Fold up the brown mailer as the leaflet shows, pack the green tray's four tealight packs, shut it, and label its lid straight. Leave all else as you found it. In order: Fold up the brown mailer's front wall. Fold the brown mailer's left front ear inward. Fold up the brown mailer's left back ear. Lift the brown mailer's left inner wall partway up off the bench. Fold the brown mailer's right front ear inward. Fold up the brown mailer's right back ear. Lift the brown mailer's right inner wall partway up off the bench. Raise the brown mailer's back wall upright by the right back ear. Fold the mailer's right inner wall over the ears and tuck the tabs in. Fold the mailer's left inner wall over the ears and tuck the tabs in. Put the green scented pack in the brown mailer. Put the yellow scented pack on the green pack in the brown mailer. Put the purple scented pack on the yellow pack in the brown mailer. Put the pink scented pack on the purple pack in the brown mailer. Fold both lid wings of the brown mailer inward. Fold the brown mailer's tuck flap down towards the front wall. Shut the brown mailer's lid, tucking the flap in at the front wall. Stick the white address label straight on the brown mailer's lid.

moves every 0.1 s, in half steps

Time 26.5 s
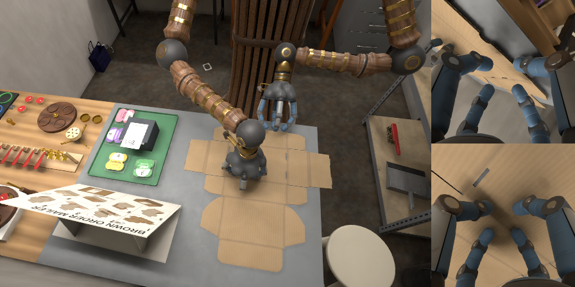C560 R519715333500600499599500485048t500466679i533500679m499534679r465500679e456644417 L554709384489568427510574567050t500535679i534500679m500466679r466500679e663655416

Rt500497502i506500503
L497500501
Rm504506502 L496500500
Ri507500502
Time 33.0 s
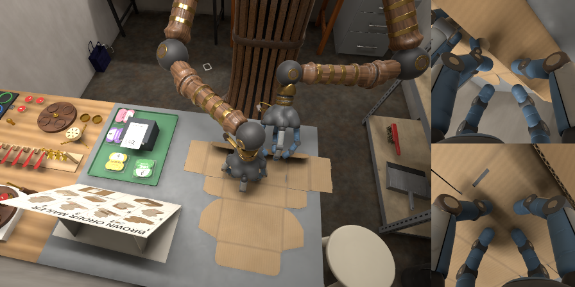C560 R519715331500600499599500485051t500465679i535500679m498535679r465500679e457643416 L548699349490575434512566574046t500531677i534500679m500465679r466500679e658650405

R502530513 L512470580468500505500t500502502e526512531
R502520508m506503502 L513466588480500503500t500503502e518510524
R502510505 L511460578t500503501e508508514
R502500501 L506472547497498501500
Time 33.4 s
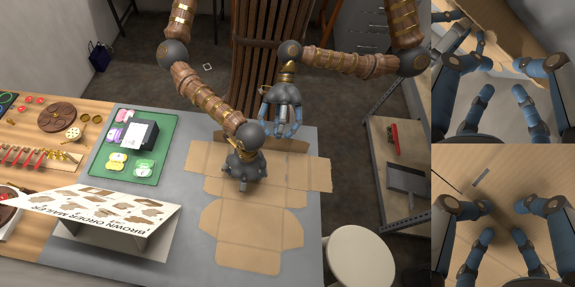C560 R519715331500600500599500485050t500465679i536500679m500535679r466500679e457643415 L551691366488566426511575566049t500534679i534500679m500465679r466500679e662652410

R500490500m505503502r499500500
R500490500
Ri498500499m498499499
Ri493500498m497498498
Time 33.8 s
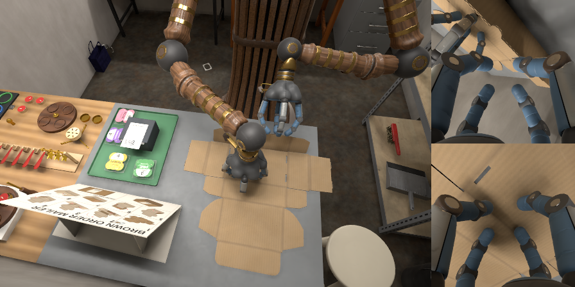C560 R519714331500600500599500485052t500466679i542500682m504537681r465500679e457643415 L551691366489566426510575565050t500534679i534500679m500465679r466500679e662652411

Ri493500497m497498498
Ri495500498m498499499
hold
R497500501 L500502504
hold
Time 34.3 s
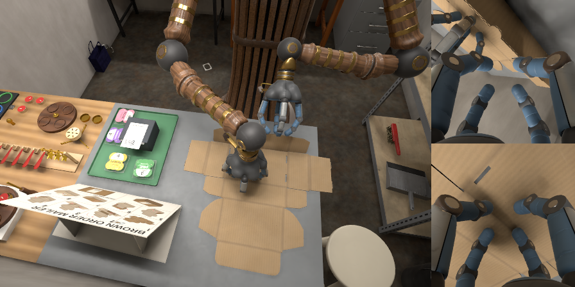C560 R519714331500600500599500485050t500466679i535500679m500535679r465500679e457643415 L551691366489566426510575565050t500534679i534500679m500465679r466500679e662652411

hold
R499500502
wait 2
R501488514500510500500t500505500i494500500m500495500r505500500e495498502 L533496535t500494500i495500500m500505500r505500500
R502480524500518500500i490500500 L567494565501502498500
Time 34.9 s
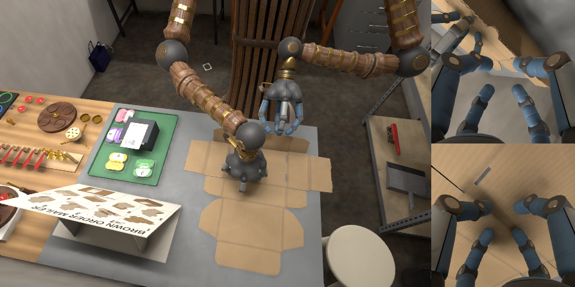C560 R519713331500600500598500482048t500467679i535500679m500534679r465500679e456643415 L553691369489566426510575565048t500533679i534500679m500466679r466500679e664651412

R503482527500522500500t500506500i495500500m500495500r505500500 L573494562507512495500t500494500i494500500m500506500r506500500
R505492524500526500500t500506500i494500500m500494500r506500500 L566498542514522492500t500495500i494500500m500506500r506500500
R504498518500528500500t500504500m500495500r505500500 L553500521518528489500t500496498i495500498m500505498r505500498e581410486
R504500518500526500500t500504498i494500498m500494498r506500498 L540502507520530489500t500488495i485500493m500515493r515500493
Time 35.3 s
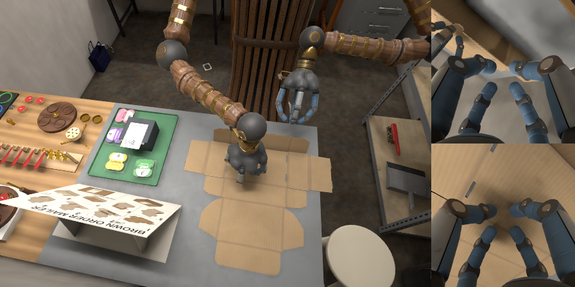C560 R520710336500600500594500466036t500473679i528500679m500529679r471500679e456646419 L567690379483571432521570568035t500527679i528500679m500472679r472500679e683637413

R502496517500526500500t500510495i485500493m500486493r514500493 L532502500523530488500t500499500i498500500m500502500r502500500
R503496520502528501500t500500501i499500500m500499500r501500500 L529502498521530487500
R502496522500526500500t500497502i503500502 L527500497520532489500
R503496520500526500500 L527502497520532489500
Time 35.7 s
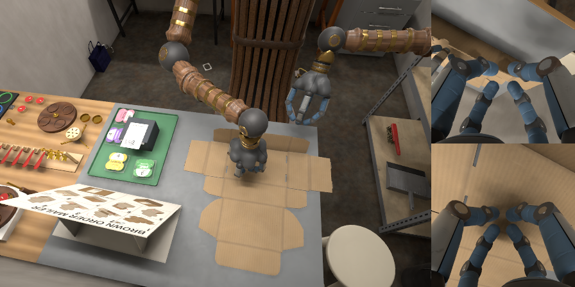C560 R521710340500600500585500447023t500478678i519500676m500521676r479500676e457650422 L574691379477582448543556571028t500524679i523500678m500477678r477500678e693616408

R503496520500526500500 L525502496520532489500t500501500e519386462
R503496520500526500500 L525502496520530489500i501500500m500499500r499500500e508384458
R501498519500528500500i501500500 L525500496520530489500
R503498520500526500500 L525502496522532489500
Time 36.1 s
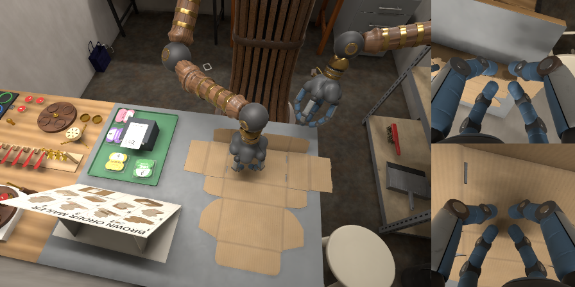C560 R521709344500600500570500429031t500474679i525500679m500525679r475500679e458654426 L581693379475592469566540564031t500525679i525500679m500475679r475500679e696593401

R503496520500526500500 L526502494522532489500
R503496520500524500500 L524500495518528489500
R500496512500514500500e502502501 L513498498511518493500
hold
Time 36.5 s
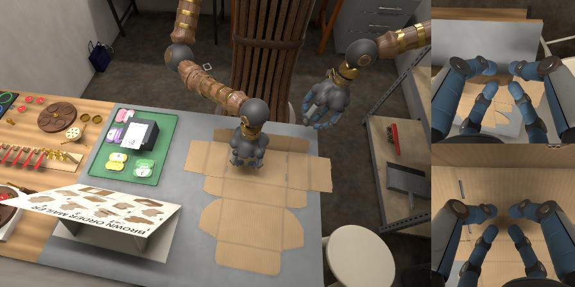C560 R522709347500600500558500419031t500474679i525500679m500525679r475500679e459657429 L585693378477596485579528555031t500525679i525500679m500475679r475500679e692574394

hold
R501500503500500500500
hold
hold
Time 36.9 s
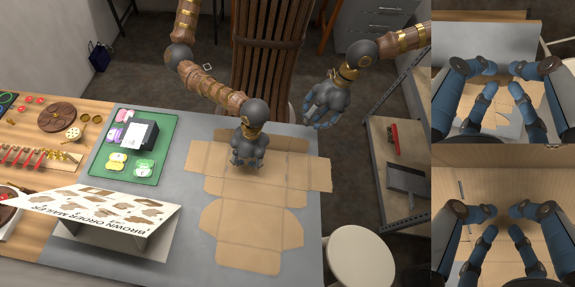C560 R522709347500600500558500418031t500474679i525500679m500525679r475500679e459656429 L586693378477596487580527554031t500525679i525500679m500475679r475500679e692573393

L497498501
hold
hold
hold
R502520517 L499540502
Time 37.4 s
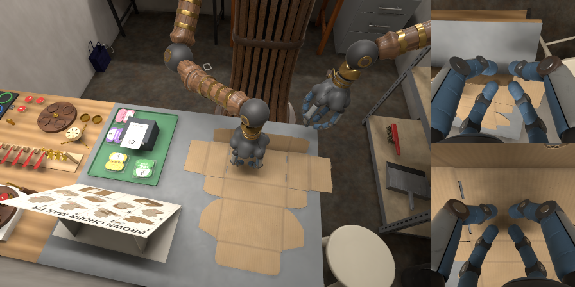C560 R522709347500600500558500418031t500474679i525500679m500525679r475500679e459656429 L585693378477596487580527554031t500525679i525500679m500475679r475500679e691573393

R506542531 L498580496e488570493
R505544524 L495588484e485566489
R498532508 L495570468e477546484
R498524503 L489546446e468522475
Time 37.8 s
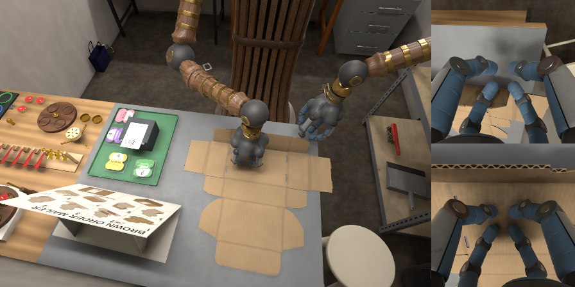C560 R523715351500600500558500418030t500475678i525500678m500525678r475500678e460660433 L585710374477596487580527554031t500525679i525500679m500475679r475500679e688586391

L484522431e461498467
L469508429
R498524503 L453504441
L439500470
